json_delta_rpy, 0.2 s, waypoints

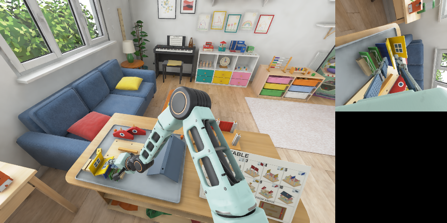R 318 545 107, 13 79 -60, -1 60 80, 24. Base. Camera 3 154 811, 75 17 -63, 22 -98 0

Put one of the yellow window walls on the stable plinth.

{"arm": {"position": {"x": 0.9, "y": 11.8, "z": -9.1}, "rotation": {"roll": 0.4, "pitch": 0.0, "yaw": 0.1}}}
